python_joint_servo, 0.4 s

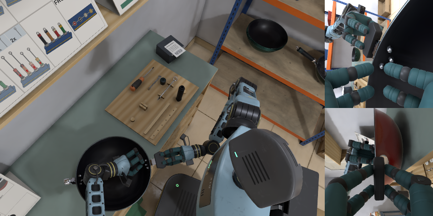R joints -7 63 -75 136 85 47 110, 287 -61 88, 81 58 -6, -4 -4 -100, 9, tips 19 -12 130, 19 13 131, -19 13 131, -19 -12 130. L joints 78 27 -105 79 -28 71 89, 369 -23 91, -62 -66 -43, 10 48 -87, 12, tips 19 14 109, 19 -14 109, -19 -14 110, -19 14 109. Torso joints 726. Base. Camera 275 225 1090, 9 -46 -88, -93 -36 9
right.servo_j([-0.125, 1.099, -1.304, 2.378, 1.485, 0.818, 1.915])
right.gripper.move(0.009)
right.move_thumb(0.019, -0.012, 0.130)
right.move_index(0.019, 0.013, 0.131)
right.move_middle(-0.019, 0.013, 0.131)
right.move_ring(-0.019, -0.012, 0.130)
left.servo_j([1.362, 0.471, -1.834, 1.380, -0.484, 1.232, 1.551])
left.gripper.move(0.012)
left.move_thumb(0.019, 0.014, 0.109)
left.move_index(0.019, -0.014, 0.109)
left.move_middle(-0.019, -0.014, 0.110)
left.move_ring(-0.019, 0.014, 0.109)
torso.move(0.726)
base.move(0.000, 0.000, 0.000)

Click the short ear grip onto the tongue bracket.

right.servo_j([-0.125, 1.099, -1.304, 2.377, 1.484, 0.818, 1.916])
right.gripper.move(0.000)
right.move_thumb(0.019, 0.016, 0.114)
right.move_index(0.019, -0.033, 0.089)
right.move_middle(-0.019, -0.032, 0.090)
right.move_ring(-0.019, 0.031, 0.094)
left.servo_j([1.396, 0.433, -1.930, 1.356, -0.478, 1.193, 1.826])
left.move_ring(-0.019, 0.014, 0.110)
